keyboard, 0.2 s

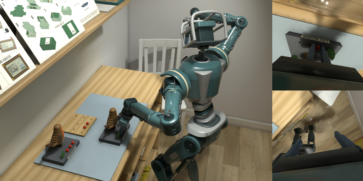R 397 791 1907, 0 100 0, 68 0 73, 110. L -63 1083 1297, -25 97 8, -30 0 -95, 19. Base. Camera 1979, 1 53 85, 100 -2 0

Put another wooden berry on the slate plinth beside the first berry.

L> r12 z6
